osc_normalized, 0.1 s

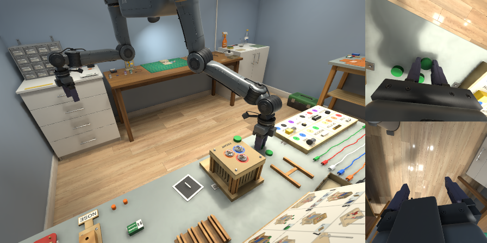R 392 -314 173, 0 0 -100, 0 -100 0, 94. L -20 622 15, 0 0 -100, -99 15 0, 29. Base. Camera 664 773 565, -62 -57 -54, -65 76 -5

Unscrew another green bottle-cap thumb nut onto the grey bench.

[0.000, 0.000, 0.000, 0.000, 0.000, 0.000, -1.00, 0.000, 0.000, 0.000, 0.000, 0.000, 0.000, 0.07, 0.000, 0.000, 0.000]
